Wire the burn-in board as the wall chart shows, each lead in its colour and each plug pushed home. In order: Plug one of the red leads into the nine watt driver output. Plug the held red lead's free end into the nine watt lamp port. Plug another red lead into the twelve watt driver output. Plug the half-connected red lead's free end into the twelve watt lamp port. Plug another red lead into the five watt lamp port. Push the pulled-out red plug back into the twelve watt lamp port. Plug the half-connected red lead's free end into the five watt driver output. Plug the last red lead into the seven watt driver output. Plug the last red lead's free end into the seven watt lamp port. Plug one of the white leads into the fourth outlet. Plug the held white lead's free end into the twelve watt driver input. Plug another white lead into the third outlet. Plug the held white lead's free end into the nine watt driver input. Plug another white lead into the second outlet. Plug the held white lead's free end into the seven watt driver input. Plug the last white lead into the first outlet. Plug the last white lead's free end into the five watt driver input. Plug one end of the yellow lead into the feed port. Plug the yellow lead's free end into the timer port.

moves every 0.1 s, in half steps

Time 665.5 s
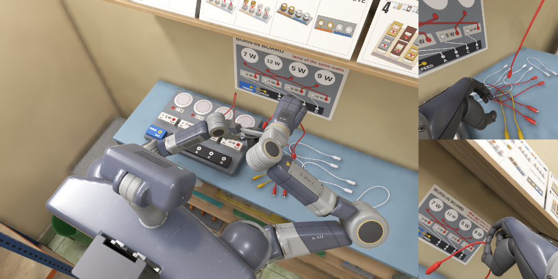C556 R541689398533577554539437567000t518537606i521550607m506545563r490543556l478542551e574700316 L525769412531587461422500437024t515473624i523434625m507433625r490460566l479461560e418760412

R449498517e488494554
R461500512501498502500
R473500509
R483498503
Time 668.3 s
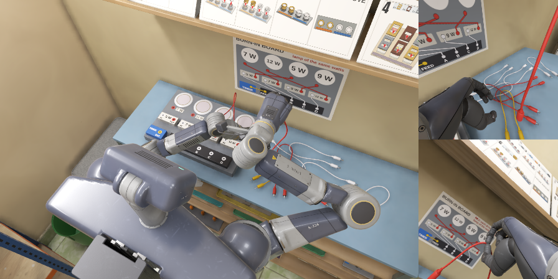C556 R531689402531577556538436567000t518537606i521550607m506545563r490543556l478542551e571697326 L525769412531587461422500437024t515473624i523434625m507433625r490460566l479461560e418760412

hold
hold
hold
hold
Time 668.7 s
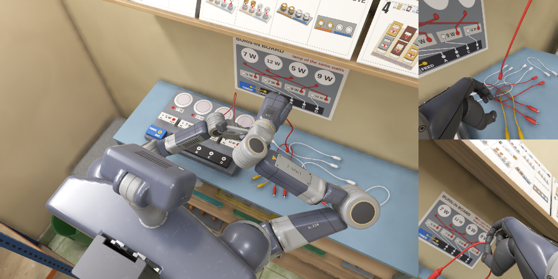C556 R531689402531577556538436567000t518537606i521550607m506545563r490543556l478542551e571697326 L525769412531587461422500437024t515473624i523434625m507433625r490460566l479461560e418760412

hold
hold
hold
hold
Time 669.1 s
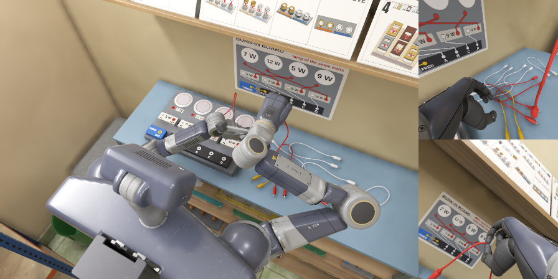C556 R531689402531577556538436567000t518537606i521550607m506545563r490543556l478542551e571697326 L525769412531587461422500437024t515473624i523434625m507433625r490460566l479461560e418760412

hold
hold
hold
hold
